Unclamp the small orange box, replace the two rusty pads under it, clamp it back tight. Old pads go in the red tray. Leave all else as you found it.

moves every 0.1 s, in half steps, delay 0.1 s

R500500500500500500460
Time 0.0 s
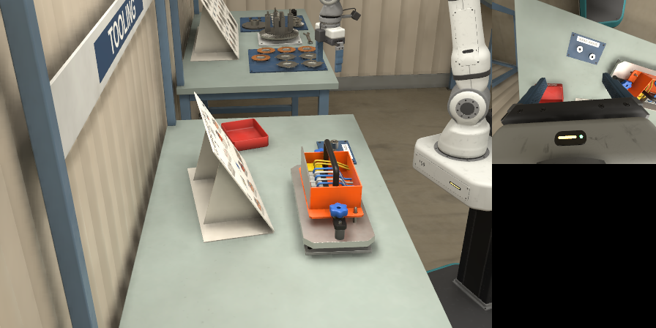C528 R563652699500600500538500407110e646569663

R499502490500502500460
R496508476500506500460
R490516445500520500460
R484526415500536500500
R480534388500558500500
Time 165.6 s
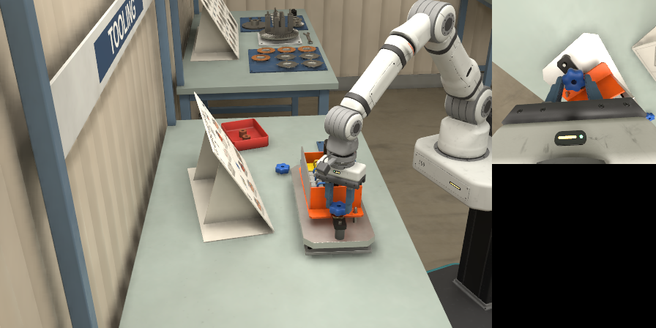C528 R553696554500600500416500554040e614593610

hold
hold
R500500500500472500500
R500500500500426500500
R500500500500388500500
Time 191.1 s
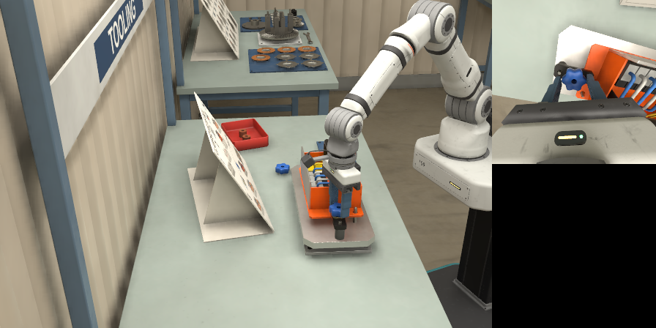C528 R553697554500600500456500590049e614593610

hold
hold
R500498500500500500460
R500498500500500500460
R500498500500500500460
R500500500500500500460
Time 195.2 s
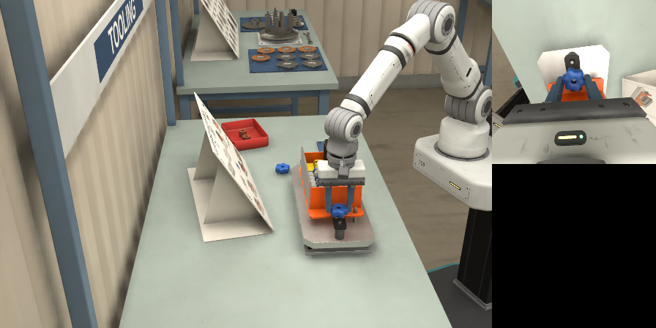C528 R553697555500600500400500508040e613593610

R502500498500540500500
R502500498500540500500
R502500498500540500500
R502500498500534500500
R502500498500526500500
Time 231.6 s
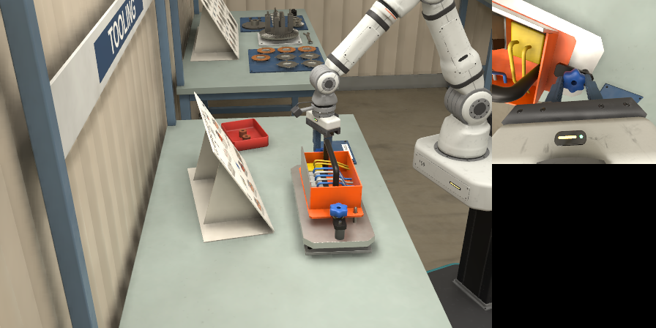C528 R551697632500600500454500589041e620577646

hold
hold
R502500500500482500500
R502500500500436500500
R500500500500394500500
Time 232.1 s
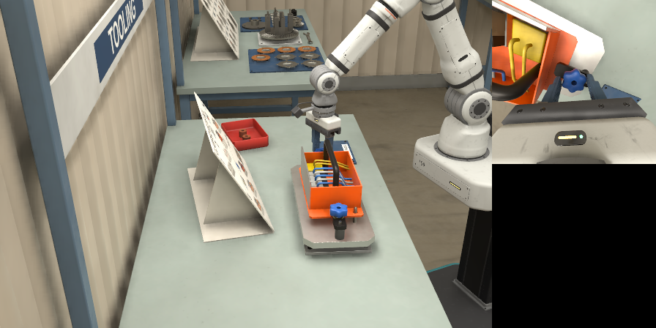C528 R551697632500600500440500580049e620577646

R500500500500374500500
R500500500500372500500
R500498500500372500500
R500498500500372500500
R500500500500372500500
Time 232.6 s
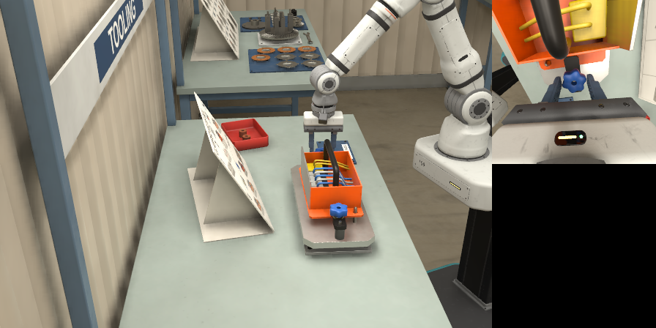C528 R551697632500600500401500483049e620577646

R500500500500372500500
R500500500500372500500
R500500500500372500500
R500500500500372500500
R500500502502372500500
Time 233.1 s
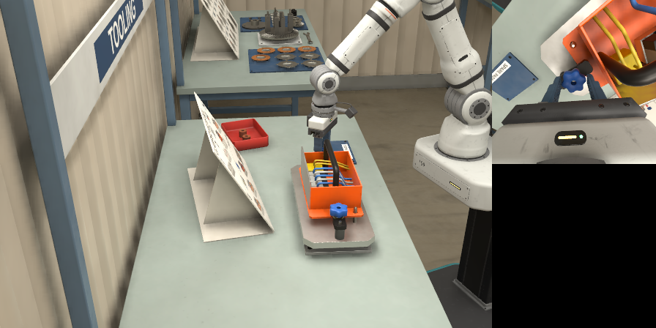C528 R551697632500600500471500404049e620577646

R500500502502372500500
R502500500500372500500
R500498500500372500500
R500498500500372500500
R500500500502372500500
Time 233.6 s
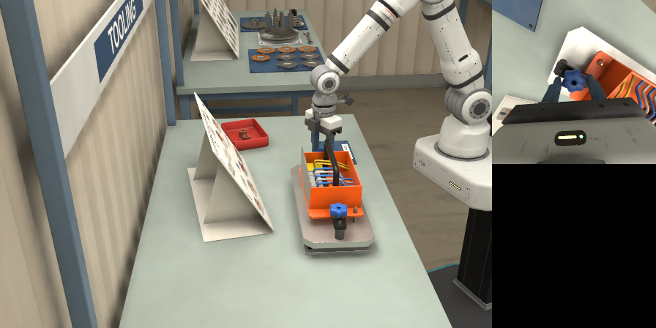C528 R551697632500600500573500432049e620577647

R500500500500372500500
R500500500500372500500
R500500500500372500500
R500500500502372500500
R500500500500372500500
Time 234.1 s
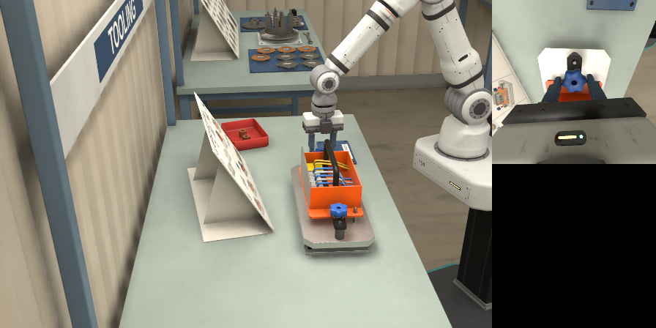C528 R551697632500600500594500535049e620577646

R500498500500372500500
R502500500500372500500
R500500500500372500500
R500500500500390500500
R500498500500436500500
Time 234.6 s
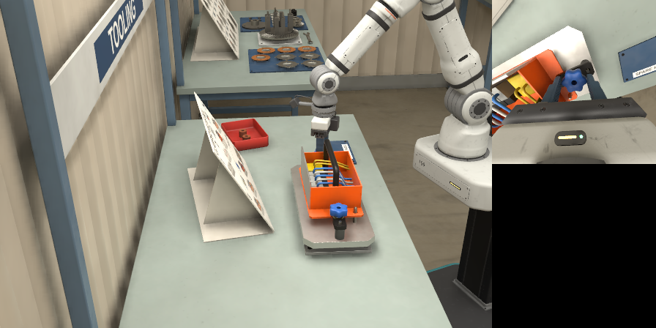C528 R551697632500600500515500599049e620577646

hold
hold
hold
R500500500500500500460
R500500500500500500460
R500500500500500500460
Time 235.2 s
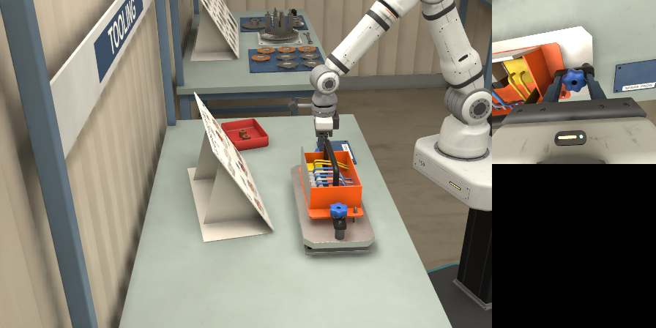C528 R551697632500600500505500600041e620577646

R500500500500500500460
R500500500500504500500
R500500500500540500500
R500500500500586502500
R500500500500618502500
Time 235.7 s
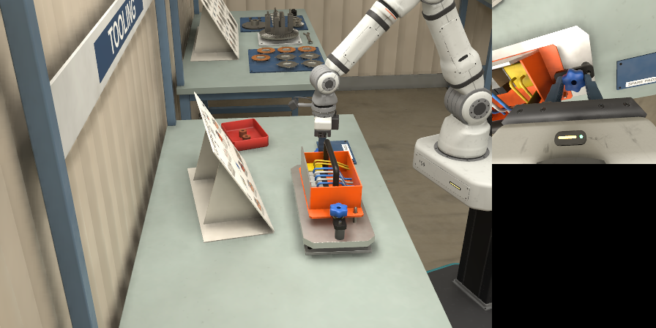C528 R551697632500600500531500595040e620577646

R500500500500628502500
R500500500500628502500
R500500500500628502500
R500500500500628502500
R500500500500628502500
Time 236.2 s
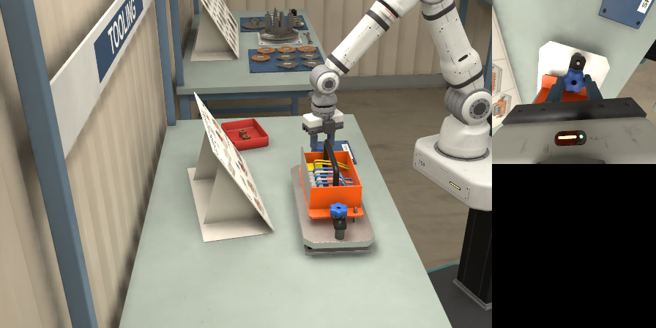C528 R551697632500600500599500515040e620577646

R500500500500628502500
R500500500500628502500
R500500500500628502500
R500500500500628500500
R500500500500628500500
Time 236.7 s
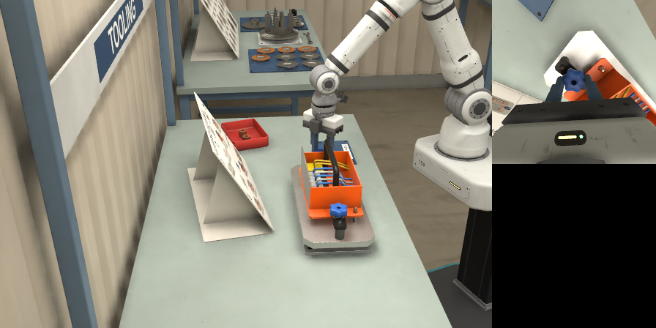C528 R551697632500600500558500418040e620577646

R500500500500628500500
R500500500500630500500
R500500500500630500500
R500500500500628500500
R500500500500628500500
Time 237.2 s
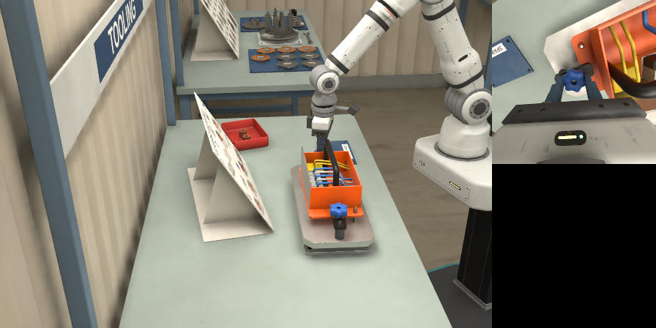C528 R551697632500600500452500412040e620577646

R500500500500628500500
R500500500500628500500
R500500500500628500500
R500500500500628500500
R500500500500628500500
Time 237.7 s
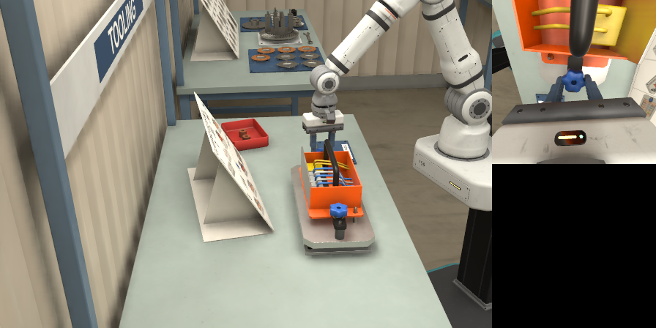C528 R551698632500600500400500503040e620577646

R500500500500628500500
R500500500500628500500
R500500500500626500500
R500500500500590500500
R500500500500542500500
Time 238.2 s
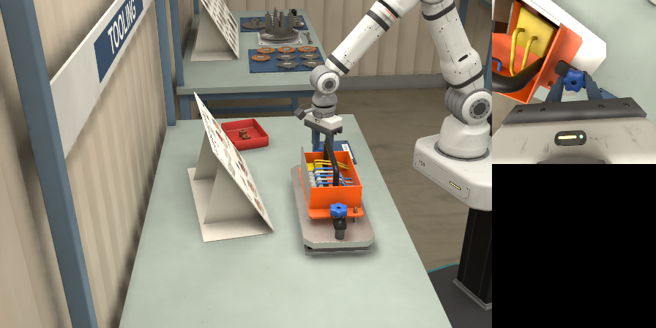C528 R551698632500600500451500587040e620577646

hold
hold
R500500500500500500514
R500500500500500500509
hold
hold
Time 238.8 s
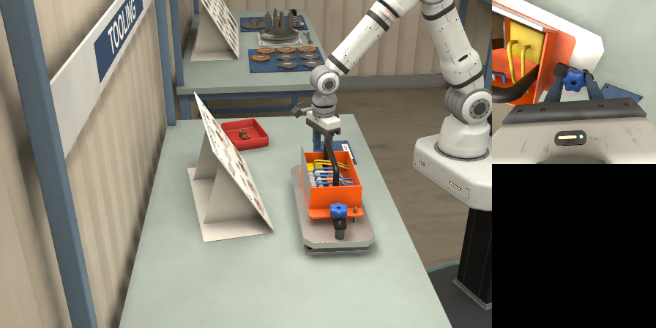C528 R551698632500600500454500589049e620577646

R500500500500496500500
R500500500500460500500
R500500500500412500500
R500500500500382500500
R500500500500374500500
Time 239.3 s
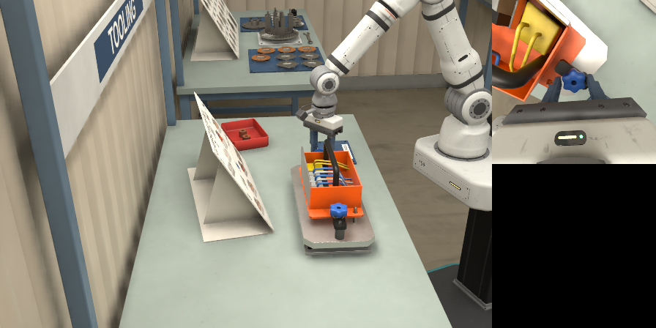C528 R551698632500600500418500557049e620577646

R500500500500372500500
R500498500500372500500
R500498500500372500500
R500500500500372500500
R500500500500372500500
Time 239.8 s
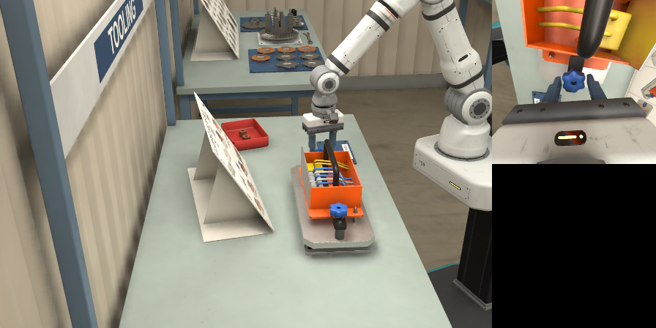C528 R551698632500600500412500452049e620577646

R502500500500372500500
R502498500500372500500
R500500500502372500500
R498500500502372500500
R500500500500372500500
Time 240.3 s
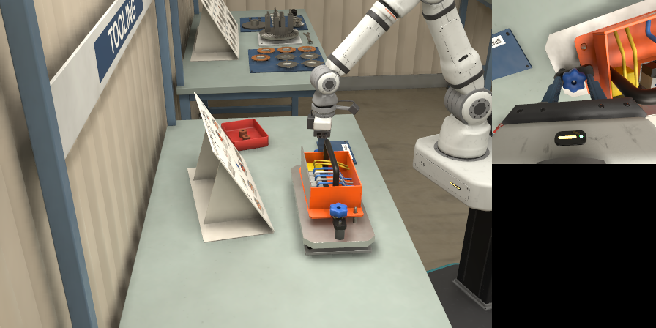C528 R551698632500600500504500400049e620577646

R500500500500372500500
R500500502500372500500
R500500500502372500500
R500500500502372500500
R502498500500372500500
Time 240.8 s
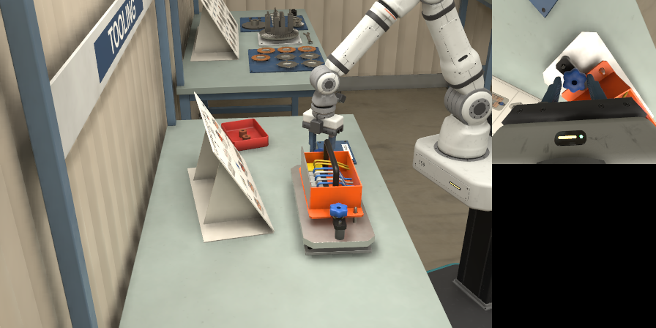C528 R551698632500600500591500459049e620577646

R500500500500372500500
R500500500500372500500
R500500500500372500500
R500498500500372500500
R500498500500372500500
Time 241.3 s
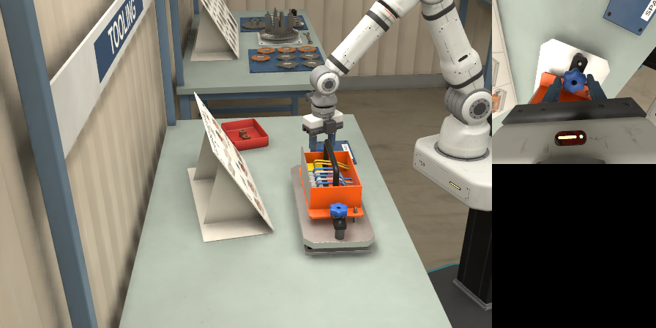C528 R551698632500600500578500563049e620577646

R500500500500372500500
R500500500500374500500
R500500500500412502500
R502500500500458502500
R502500500
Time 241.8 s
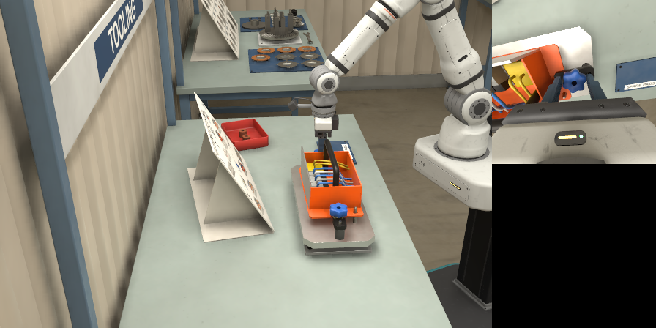C528 R551698632500600500505500600049e620577646

hold
hold
R500500500500502500460
R500500500500502500460
R500500500500500500460
R500498500500500500460
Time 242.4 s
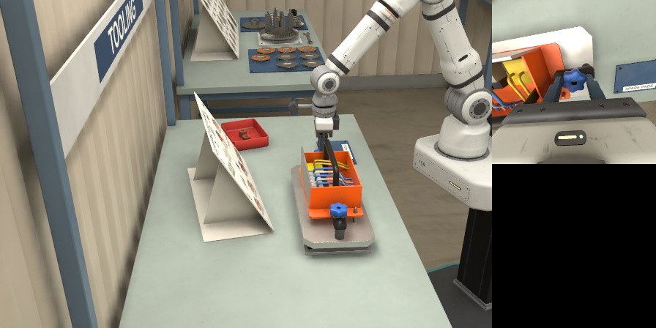C528 R551698632500600500505500600041e620577646

R500498500500500500490
R500498500500500500490
R500498500500516500490
R500498500500560500500
R500500500500600500500
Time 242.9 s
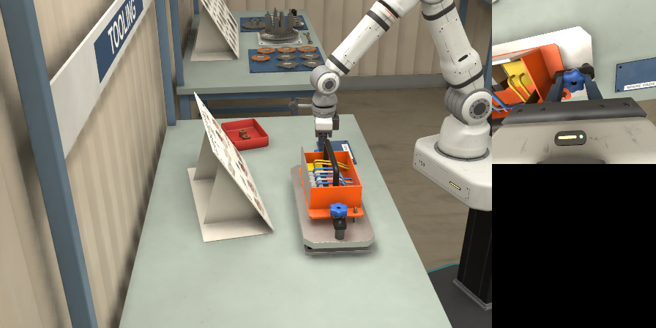C528 R551698632500600500521500598040e620577646

R500500500500620500500
R500500500500622500500
R500500500498622500500
R500500500498622500500
R500500500498622500500
